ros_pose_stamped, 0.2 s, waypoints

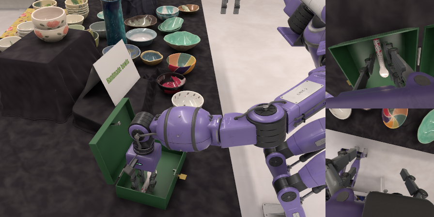R 400 -368 356, 0 0 -100, 0 -100 0, 128. L 723 363 25, 0 0 -100, 96 -28 0, 32. Camera 644 1100 890, 2 -80 -60, -100 -3 0
right_pose: {position: {x: 0.3997, y: -0.3681, z: 0.3556}, orientation: {x: -1.000, y: 0.000, z: 0.000, w: 0.000}}
right_gripper: {position: 0.1279}
left_pose: {position: {x: 0.7234, y: 0.3626, z: 0.0248}, orientation: {x: 0.799, y: 0.601, z: 0.000, w: 0.001}}
left_gripper: {position: 0.0319}

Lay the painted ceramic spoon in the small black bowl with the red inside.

right_pose: {position: {x: 0.3998, y: -0.3680, z: 0.3556}, orientation: {x: -1.000, y: 0.000, z: 0.000, w: 0.000}}
left_pose: {position: {x: 0.7239, y: 0.3624, z: 0.0238}, orientation: {x: 0.799, y: 0.601, z: 0.000, w: 0.002}}
left_gripper: {position: 0.0080}
